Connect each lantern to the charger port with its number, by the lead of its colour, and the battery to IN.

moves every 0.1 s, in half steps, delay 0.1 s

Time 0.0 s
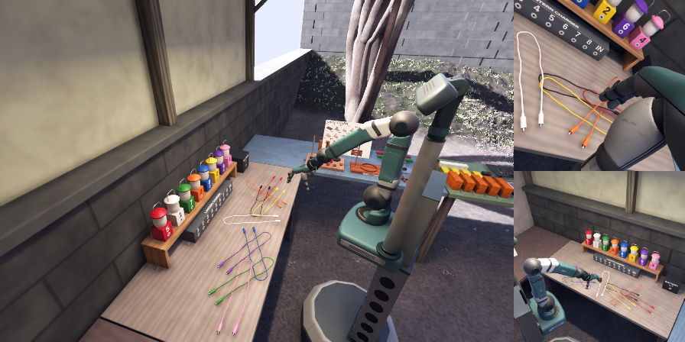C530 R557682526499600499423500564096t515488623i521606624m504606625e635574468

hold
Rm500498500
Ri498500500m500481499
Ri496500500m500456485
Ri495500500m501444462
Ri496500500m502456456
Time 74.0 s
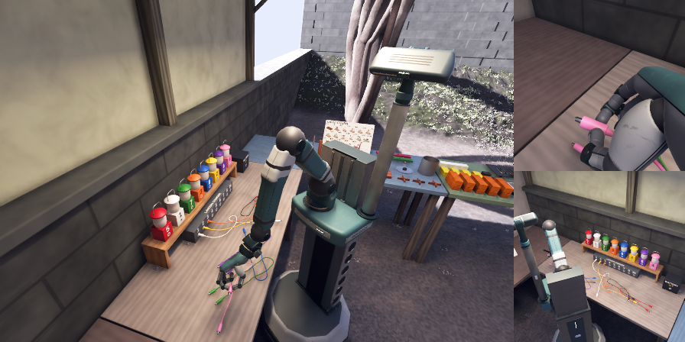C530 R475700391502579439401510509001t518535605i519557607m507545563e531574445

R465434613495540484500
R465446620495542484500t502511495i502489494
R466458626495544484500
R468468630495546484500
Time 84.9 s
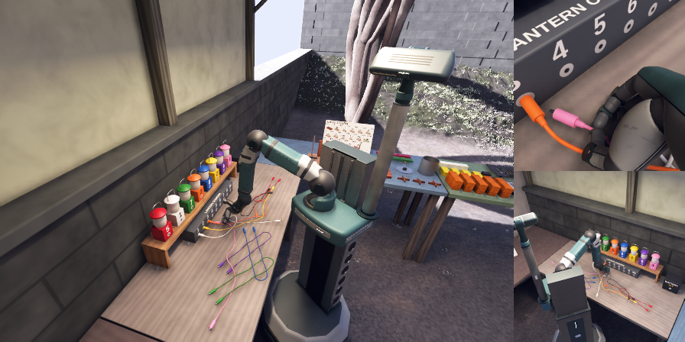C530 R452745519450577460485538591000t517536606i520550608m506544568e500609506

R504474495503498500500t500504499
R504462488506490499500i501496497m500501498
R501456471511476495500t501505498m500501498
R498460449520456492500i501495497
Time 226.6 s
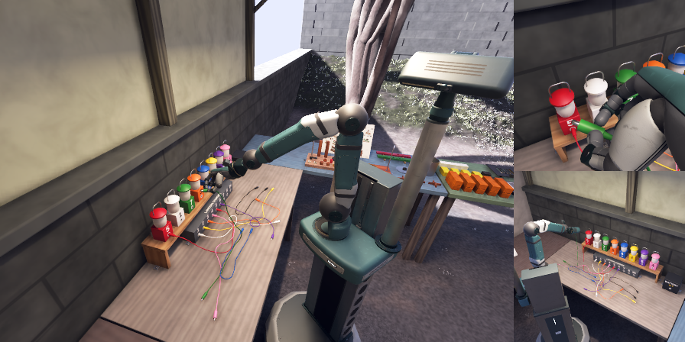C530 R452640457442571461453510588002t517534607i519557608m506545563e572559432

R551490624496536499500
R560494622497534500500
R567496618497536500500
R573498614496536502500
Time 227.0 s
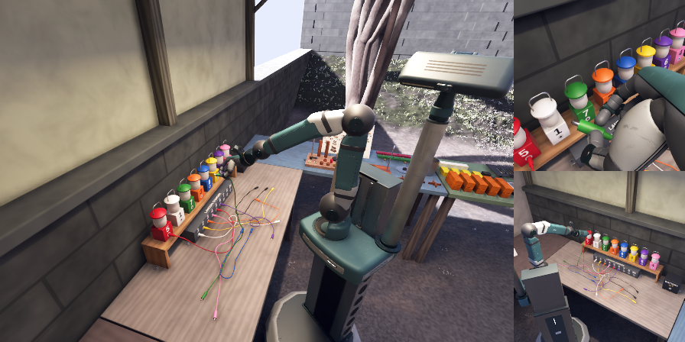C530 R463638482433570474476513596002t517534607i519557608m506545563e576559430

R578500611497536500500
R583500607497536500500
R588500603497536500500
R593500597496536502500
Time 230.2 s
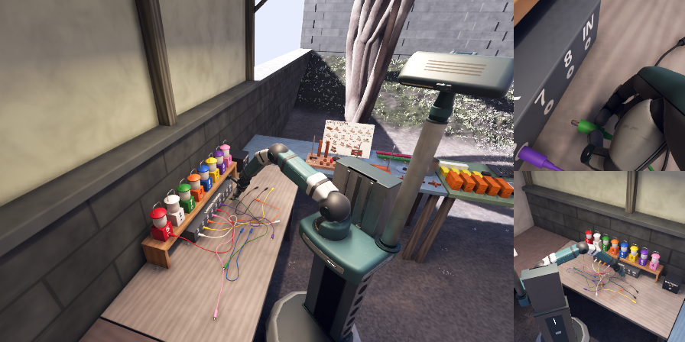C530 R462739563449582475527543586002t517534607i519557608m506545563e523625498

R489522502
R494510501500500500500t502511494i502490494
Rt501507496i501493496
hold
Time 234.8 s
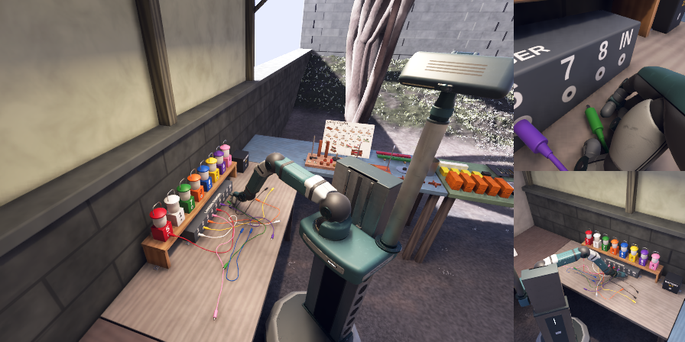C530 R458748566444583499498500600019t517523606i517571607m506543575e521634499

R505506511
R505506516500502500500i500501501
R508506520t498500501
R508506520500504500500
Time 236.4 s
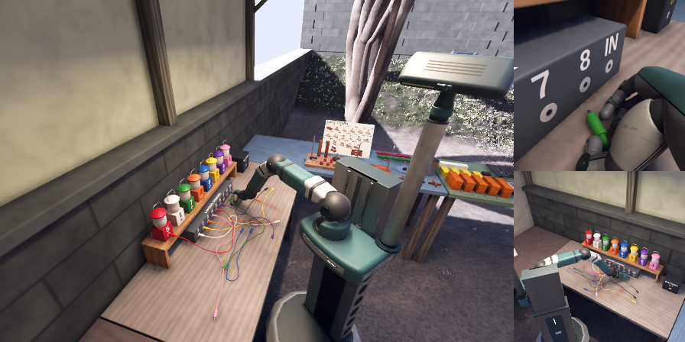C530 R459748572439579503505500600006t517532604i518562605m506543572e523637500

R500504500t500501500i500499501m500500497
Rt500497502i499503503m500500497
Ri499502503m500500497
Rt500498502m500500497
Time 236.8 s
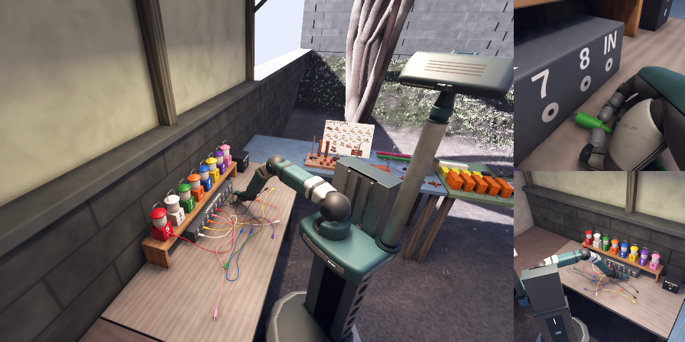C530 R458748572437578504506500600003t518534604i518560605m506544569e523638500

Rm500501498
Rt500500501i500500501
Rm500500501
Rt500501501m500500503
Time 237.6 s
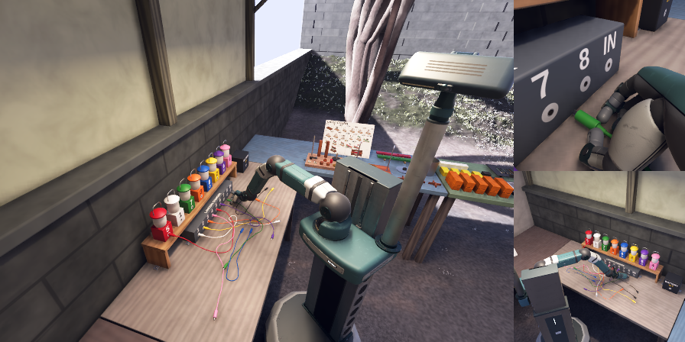C530 R458748572437577504506500600002t519535605i519559606m506544567e523638500

R498504499m500500497
Rt501508497
Rm500501498
Ri502492496
hold
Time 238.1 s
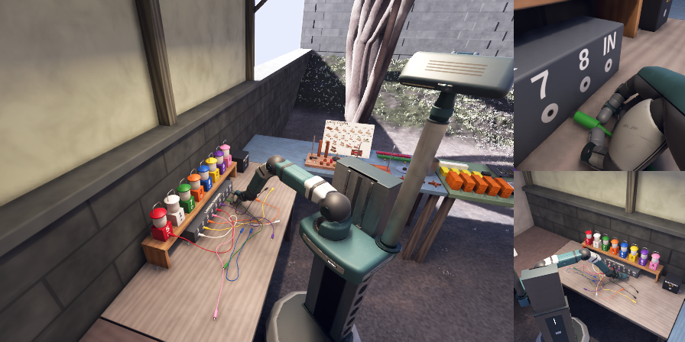C530 R459748572437577504506500600001t518536605i519559607m506545563e523638500

hold
Rt500504498i500496498
Rt499500500i499500500
Rt499498500i499502500
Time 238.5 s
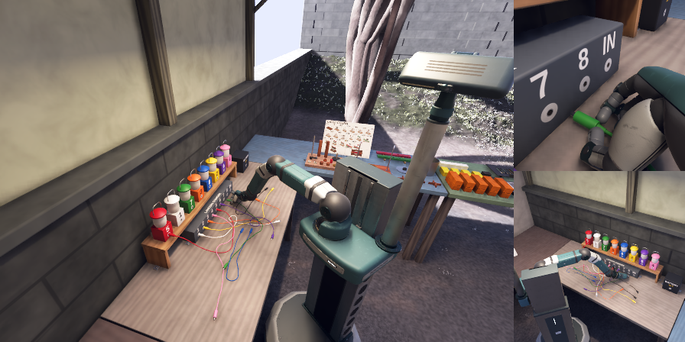C530 R459748572437577504506500600001t518536605i519559607m506545563e523638500

Rt500498500
hold
hold
R497504500t500498501
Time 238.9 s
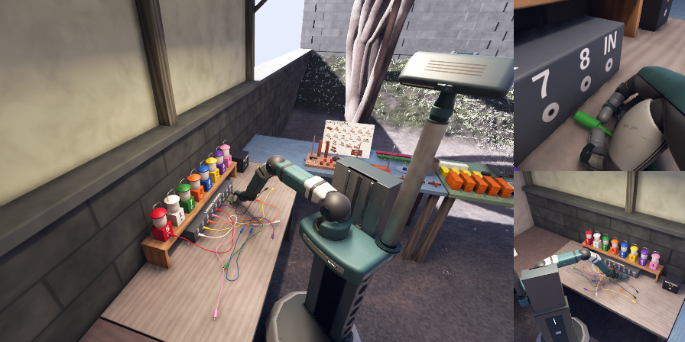C530 R458748572437577504506500600003t518535604i519560606m506545563e523638500

R492504501500498500500i500502501
R486504502
R485504504t500499501i500502501
R490504503
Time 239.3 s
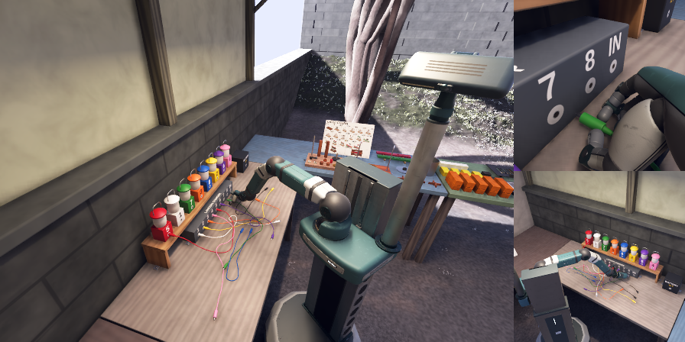C530 R456748573437577503505500600005t518533605i519561606m506545563e522639500

R494504501t500499501
hold
hold
Rt500499501i499501501
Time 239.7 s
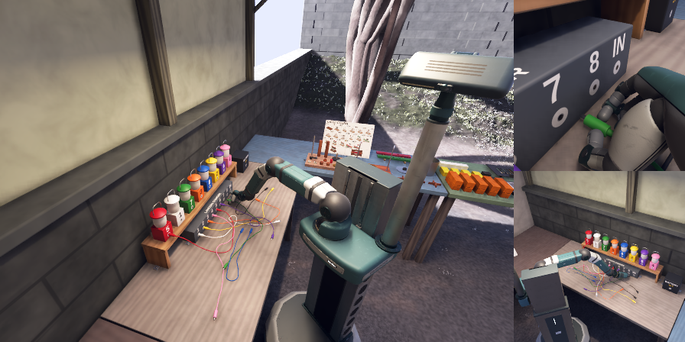C530 R455748573437577503505500600005t518533605i519561606m506545563e522640500

Rt499503502i499497502m500499511
R500504500
Rt499504501i500496501
Rt499501499i500499499m500500503
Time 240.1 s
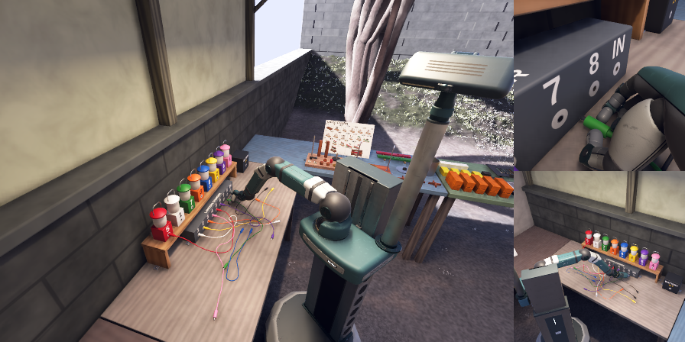C530 R456748573437577504505500600003t518534607i518560608m506544573e522639500

Rt500505496i501495496m500500498
Rt501509494i502491494m500500497
Rt501510495m500500497
Rt501511495i502491496m500500497
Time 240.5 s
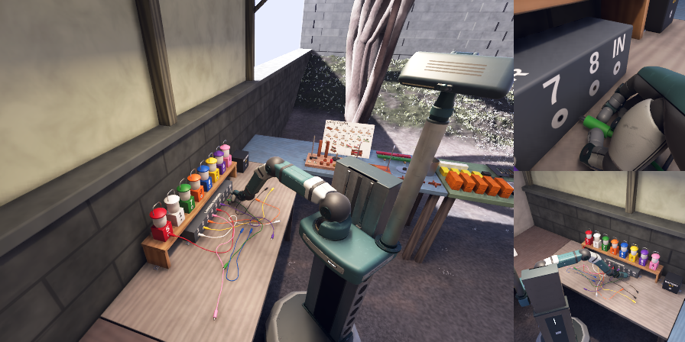C530 R455748573437577503505500600002t519535605i518559606m506544571e522640500

Rt500510496m500500497
R501502498m500500497
R507500497m500500497
R512494494498502499500
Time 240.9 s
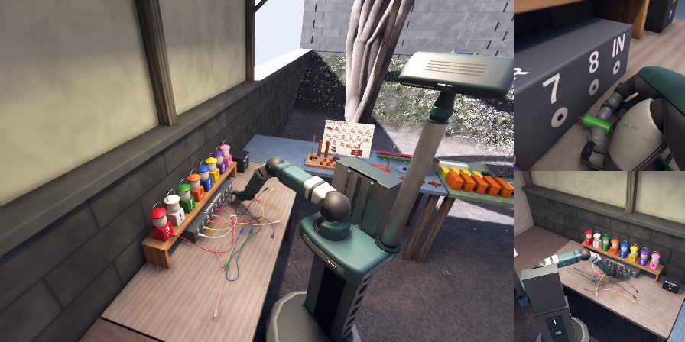C530 R456748573437578503505500600000t518537605i519559607m507544567e522639500

R514488488486506499500t501506498i501492496m500500497
R511480478468516499500t501503499i500495497m500500497
R506478472455522497500t501502500i500496498
R502480470454526496500m500501498
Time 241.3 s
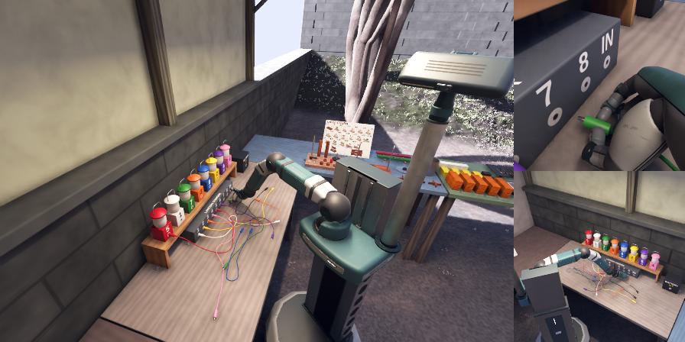C530 R458745568437578494516520597001t518536605i518559607m507544564e522631499

R500484476462522495500t501504498i501495497
R499490484476514495500t501506497i501494497
R499494492488506496500t501505498i501495497
R500498497494502498500t501503499i501496498m500500499
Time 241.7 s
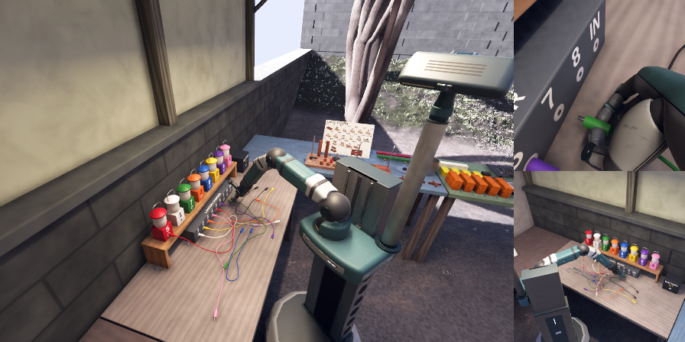C530 R459742564438577486527538589001t518536605i518559607m507545563e522627498

hold
R500500500
Ri500496498
R494498501502498501500
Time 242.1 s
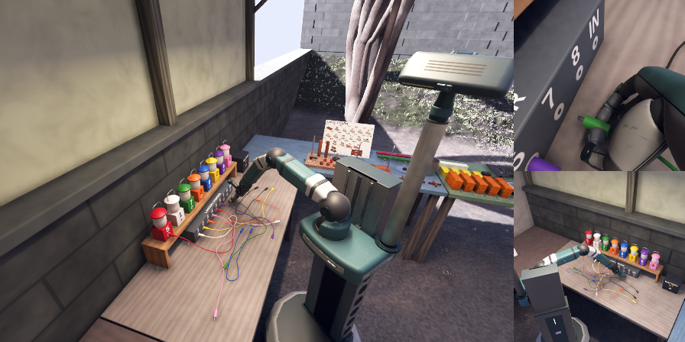C530 R459742564439578486528538588002t518536605i519559607m507545562e522627498

R488498503504496501500
R482500504506496502500
R481500506508496503500
R485500504506496502500
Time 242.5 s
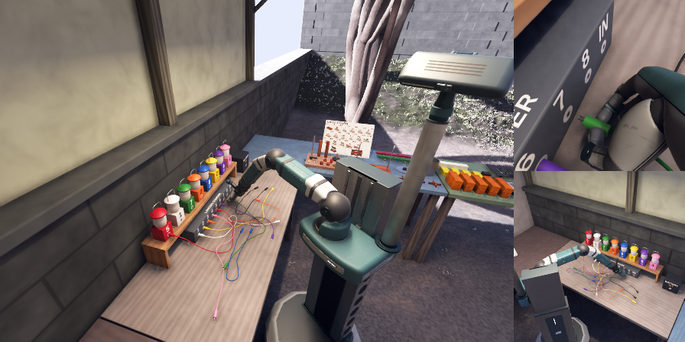C530 R455742565438577487525535590002t518536606i518559607m507545562e521629497

R488500503502498501500
R488498503
R488500503
R490500503
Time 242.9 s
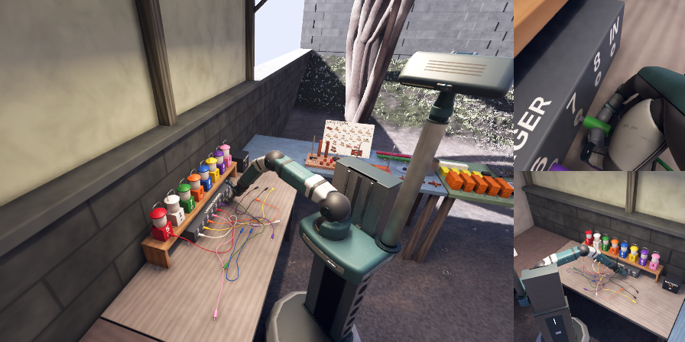C530 R453742566438577487524535591002t518536606i518559607m507545562e520631497

Rt501504498i501495497
Rt501505498i501494497
Rt501507497
Rt501508497i501492496
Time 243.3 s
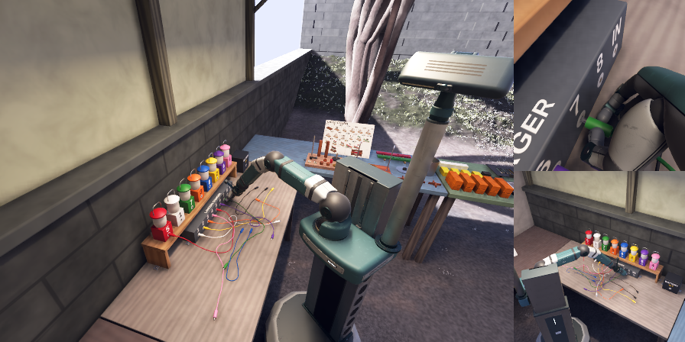C530 R452742566437577487524535591001t518536605i518559607m507545562e520631497

R494498501t502515492i503486491m500500502
R489498502t504523485i505479484
R484498501t504524484i505477483m500500501
R480496500500498500500i506476482
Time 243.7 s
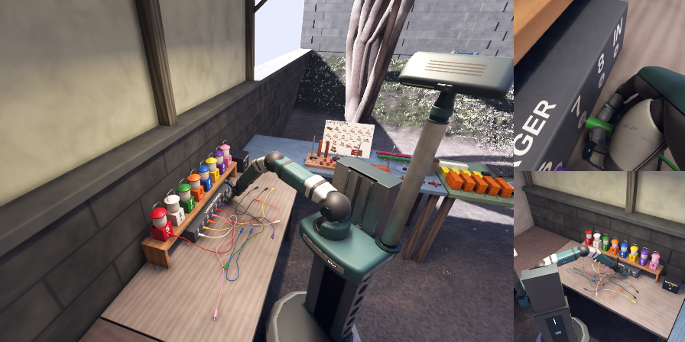C530 R452742566437577486524535590000t517538605i518559607m507545564e520632497

R477496501t505524484m500500499
R476494502
R476494502t505524483
R476494502502498501500
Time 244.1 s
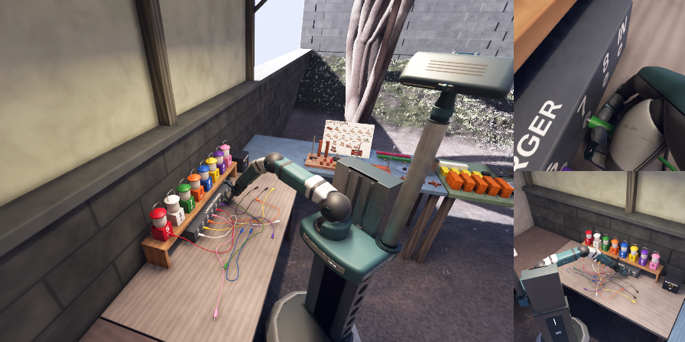C530 R450742567437577486524536590000t516539604i518560607m507545563e519633497

hold
hold
Rt503512493i503486492
R484496501t500499500i500499500
R488498499500498500500t500497500i500501500
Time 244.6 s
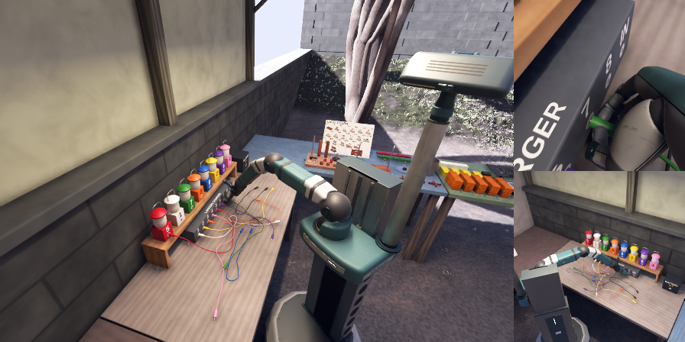C530 R450742567437576486524536590000t515539604i518560607m507545563e519633497

R498502499500500500500t501495502i500503500
R512504497498502499500t500495501i500503500
R524504495498502499500
R531502495498504499500
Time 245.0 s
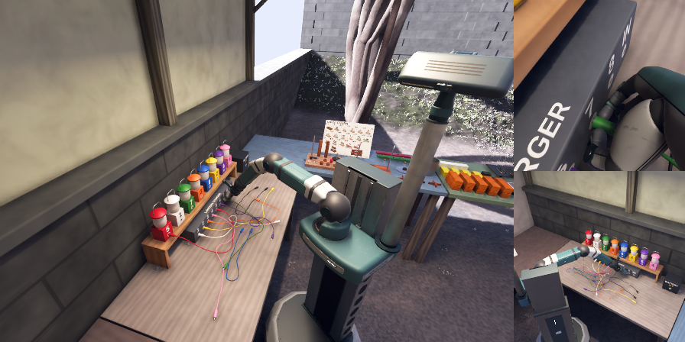C530 R450742566437577486524537590005t516534605i518564608m507545563e520632497

R531500498497506500500t500498500m500499502
R524500498t501497501m500499506
R514500498498502499500t502496501
Rm500500506
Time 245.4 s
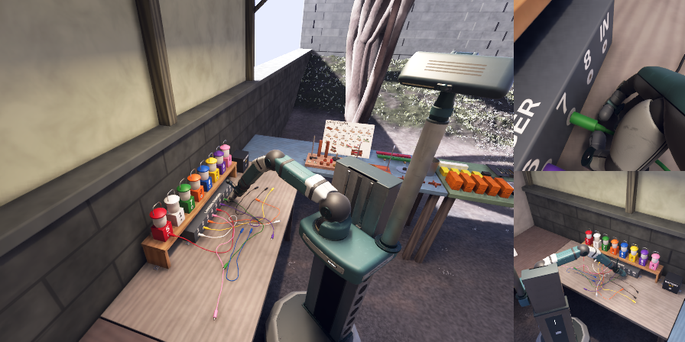C530 R456742565437576487527538588008t516532605i518565607m507544566e521629498

Rt501498501m500500506
hold
hold
R498500499t500504500i500495500m500500502
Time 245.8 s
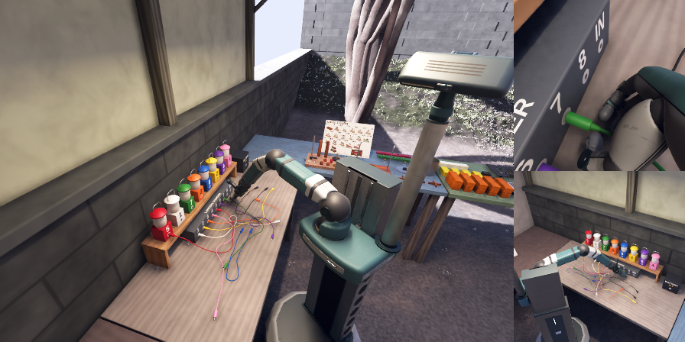C530 R456742566437577487528538588010t517530606i518565607m507544573e521629498

R498502499t500505500
hold
Ri500495500
Ri500495500
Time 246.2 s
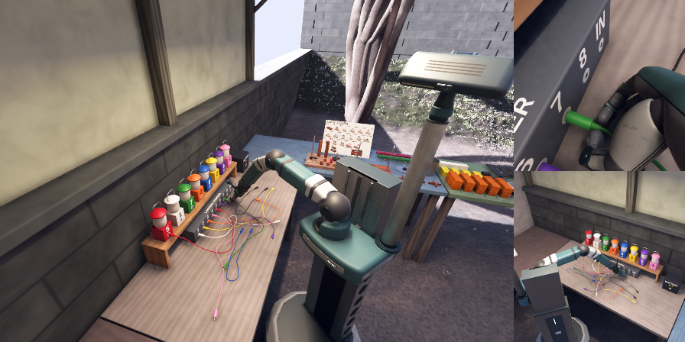C530 R456743565437577487528538588003t517534606i518561608m507544574e521629498

Rt500497500
R497498500t500496500i500495500
R494498501i500495500
R490498500i500498500
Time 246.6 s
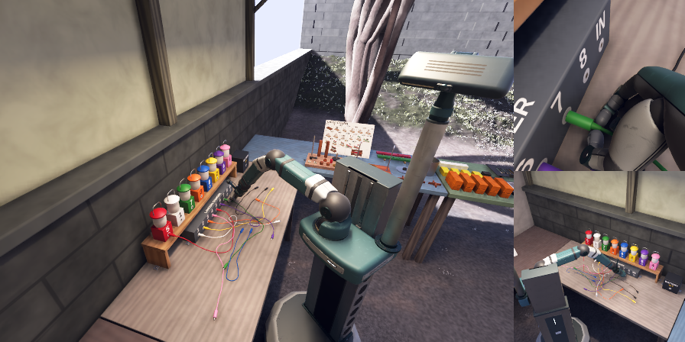C530 R456743566437577487528538588003t517532606i519555608m507544574e521629498

R487496501t501505498i501496497m500500499
R483496500500500500500t501512495i502491493m500500497
R483498500498500499500t501510496i502492495
R486498499t502509497i502490495m500500497
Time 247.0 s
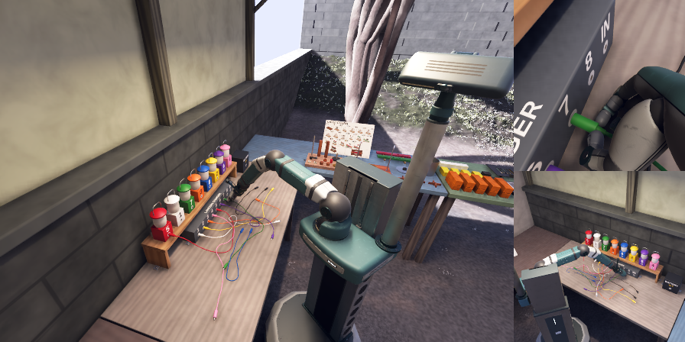C530 R454742566437576486528539588001t517534605i519556607m507544573e521630497

Ri502488494m500500497
Rt503508497i502487493m500500497
Rt503509496i501486491m500500497
Ri499485490m500500497
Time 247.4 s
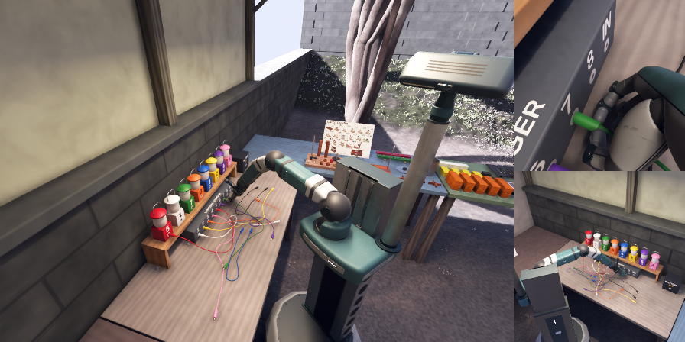C530 R454742565437576486528539587000t516535605i521557609m507544569e520630497

R489500502t505509496
R488500503t505510496i502484489
R485500504i502483489
R483500503t504512495i502484490
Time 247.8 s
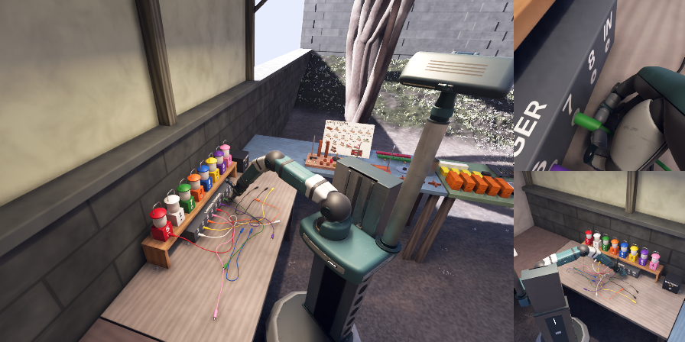C530 R454742566437576486528539588000t515536604i519557609m507544567e520631497

Rt505512494
R483500503
R483500503501498498500t505513494i504483489
hold
Rt505514493i504482488m500500499
R486500502
hold
Rt506515492i505480487
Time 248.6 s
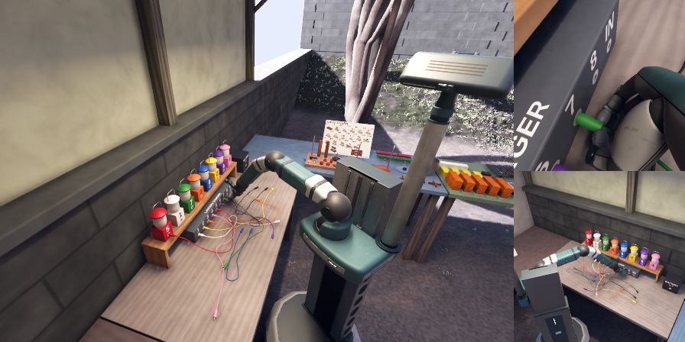C530 R453742566437576486528540588000t514536604i518557608m507544566e520631497

hold
R488500503t506516491i505480486
R488502506
R488504506t506517490i505479485m500501499
R488504506
R488504506t506518490i505478485
hold
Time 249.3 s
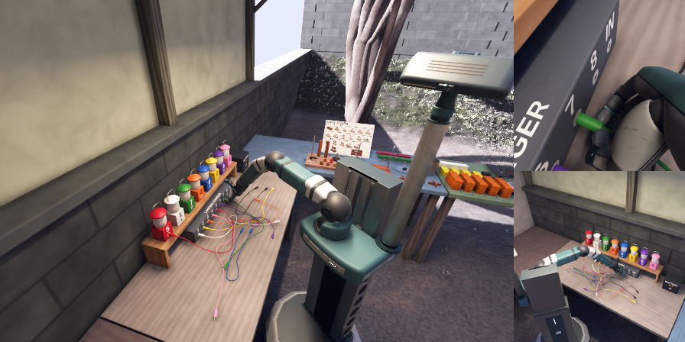C530 R453742566437576486528539588000t514536604i518557608m507545565e520631497

Rt506519489i505478484m500500499
hold
Rt505516491i504482488
Rt502505498i501493497
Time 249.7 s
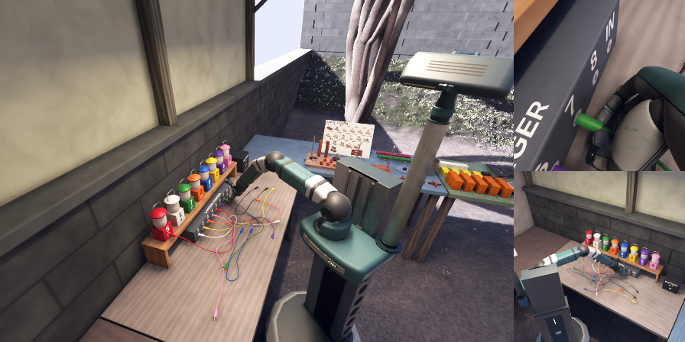C530 R453742566437576486528539588000t514536604i518557608m507545564e520632497

R490502503t500499500i500501500m500500501
R494502501500500500500t500496500i499503500
R500502497t501494501i500504500
R510502497t503491503i499508499m500499504
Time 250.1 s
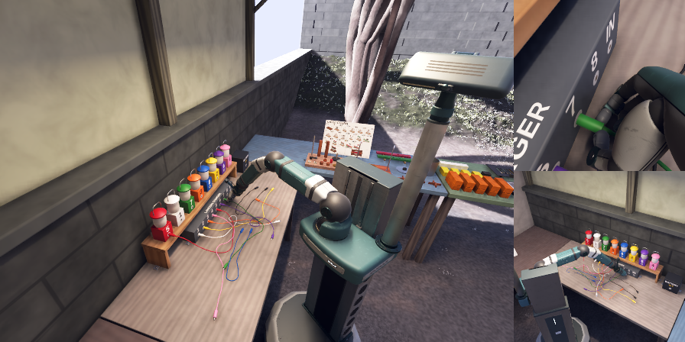C530 R453742566437576486528539588003t513534604i518560608m507545565e520631497

R518500496501500498500t503494502i499507499m500499507
R517498497t503498501i499505499m500499507
R513498499t502501500i500501500m499500505
Ri500499500m499500503
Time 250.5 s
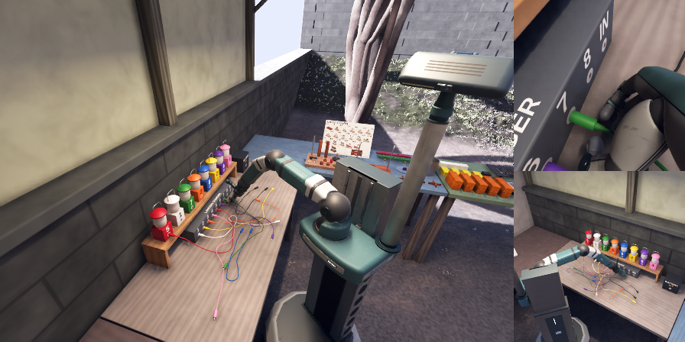C530 R456742565437577486528538588013t516528606i517567607m507544572e521629498

Rt501501500i500498500
hold
Rm500500501
Rt501504500i501495500
R499500502
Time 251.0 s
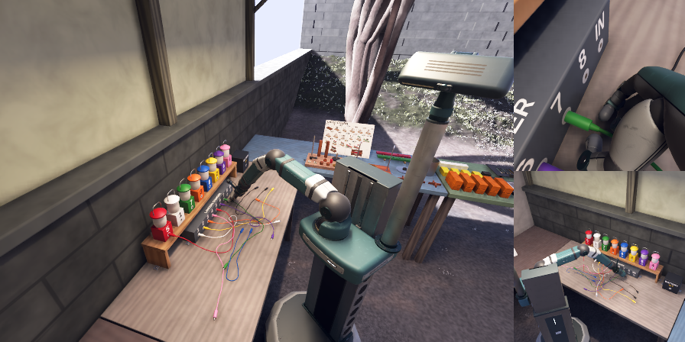C530 R456742565437577487528538588010t517529606i518565608m506543574e521629498

hold
Rt500502500i500495500
Rt500502500i500495500
Ri500495500
